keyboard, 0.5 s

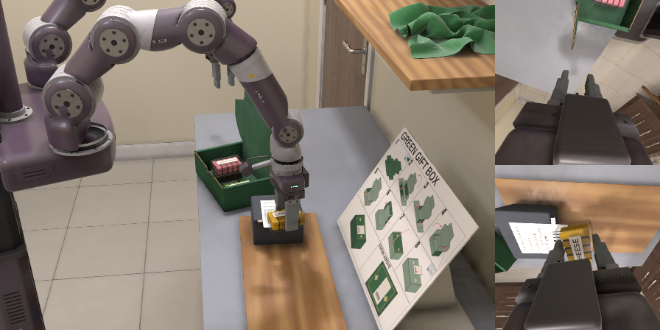R 75 781 1160, 1 100 -1, 28 -1 -96, 56. L -80 677 1725, 0 100 -1, -92 -1 -39, 34. Base. Camera 1768, -1 49 87, 100 2 0

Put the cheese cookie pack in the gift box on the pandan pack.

R> a43 f2 w142 q6 x3 L> w1
